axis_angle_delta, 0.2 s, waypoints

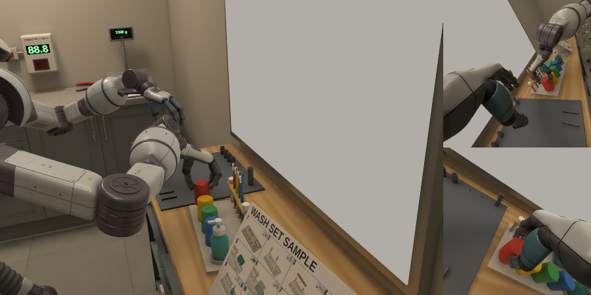R 732 87 112, 0 -1 -100, 100 3 0, 47, tips 22 22 153, 34 89 155, 8 89 155. L 648 339 268, 27 -27 -93, -66 65 -38, 80, tips 21 -8 153, 33 -108 155, 9 -108 155. Base. Camera 613 -1239 762, 14 92 -36, 98 -17 -5

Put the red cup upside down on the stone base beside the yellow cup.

right position: 0.0 -0.1 -0.4; rotation: 0.95 0.30 0.00 0.5; gripper: 3.3; thumb: 0.0 1.5 -0.2; index: -0.1 -0.7 -0.1; middle: 0.1 -0.7 -0.2
left position: 0.0 0.0 0.0; gripper: 8.0; thumb: 0.0 0.0 0.0; index: 0.0 0.0 0.0; middle: 0.0 0.0 0.0
base: 0.0 0.0 0.0
